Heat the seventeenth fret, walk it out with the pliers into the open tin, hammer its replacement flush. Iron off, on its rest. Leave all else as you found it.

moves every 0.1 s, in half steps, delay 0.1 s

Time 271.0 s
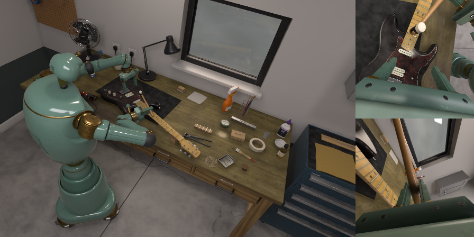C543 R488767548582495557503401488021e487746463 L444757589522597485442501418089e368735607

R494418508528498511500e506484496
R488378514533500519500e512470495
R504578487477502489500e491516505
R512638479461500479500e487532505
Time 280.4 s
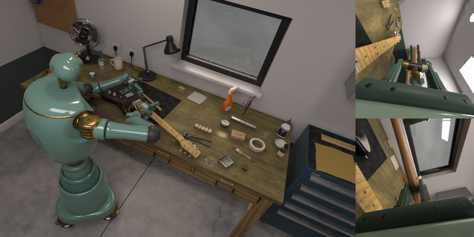C543 R497754551570500571501400499021e492726455 L467756575567500426480404481059e364769589

L500500500500500500490
hold
hold
L498498499
hold
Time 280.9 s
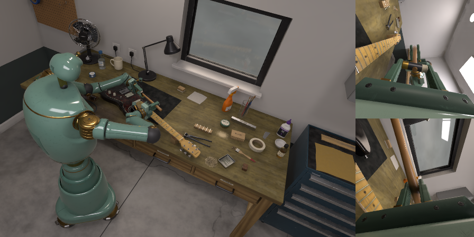C543 R497754552570500571501400499021e492726455 L467756575567500426479404481059e364769589

hold
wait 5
R500498500500500500533
hold
hold
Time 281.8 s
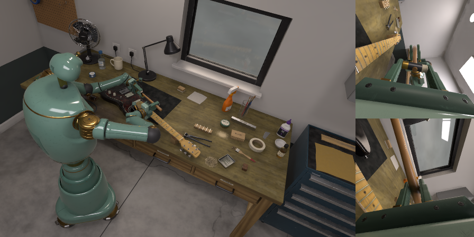C543 R497754552570500571501400499038e492726455 L467756575567500426480404481059e364769589

hold
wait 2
R491500505
R480500514500496500500
R471500523498492499500e498498526 L497498501515500483500
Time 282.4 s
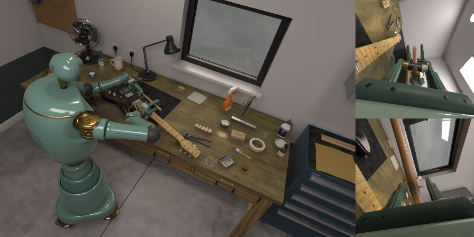C543 R496754552570500571501400499054e492726455 L467756575567500426480404481059e364769589

R469500527498492499500e498496530 L497498501540500455500
R469500527500492500500e497500530 L500498500558500437500
R468498524501492498500e496502527 L501498498564500429500
R468498524501492498500 L498498499564500429500
